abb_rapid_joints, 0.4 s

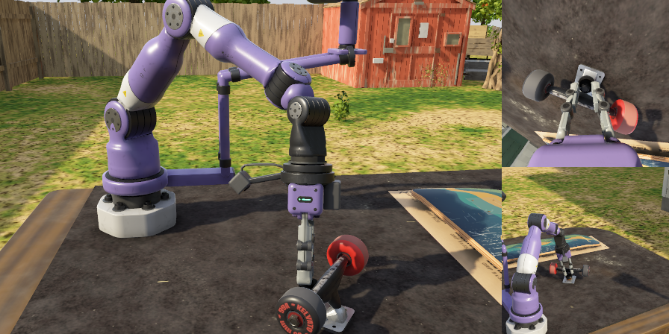R joints -46 36 88 16 47 -38, 317 252 59, 22 -4 -97, -92 32 -22, 20. Camera 833 111 371, -94 12 -30, 13 99 0
MoveAbsJ [-46.1,36.0,87.8,16.2,47.5,-37.6], vmax, fine, tool0;
g_MoveTo 19.9;

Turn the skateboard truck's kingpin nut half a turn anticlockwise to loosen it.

MoveAbsJ [-44.4,38.2,83.1,13.6,53.3,-22.0], vmax, fine, tool0;
g_MoveTo 16.9;
